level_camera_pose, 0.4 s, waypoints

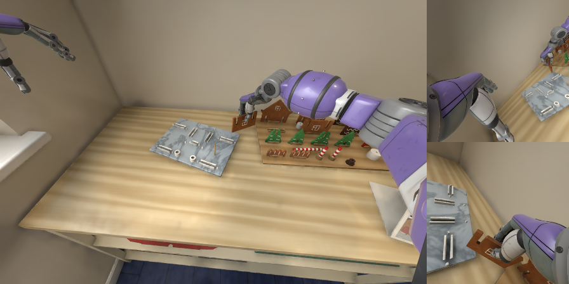R 139 413 558, 0 100 0, -42 0 91, 3, tips 15 37 124, 24 55 126, 6 56 125, -10 42 57. L -376 138 364, 11 97 24, -40 26 -88, 96, tips 15 12 123, 21 -106 124, 4 -106 125, -13 -107 122. Base. Camera 512, 0 71 70, 100 0 0
R535603390500600500458500591003t500500500i500500500m500500500r500500500 L406534341511597524460526412096t500500500i500500500m500500500r500500500 B500500500

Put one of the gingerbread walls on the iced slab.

R511603388500600500434500575000t501513496i499494498m499493497r500501499
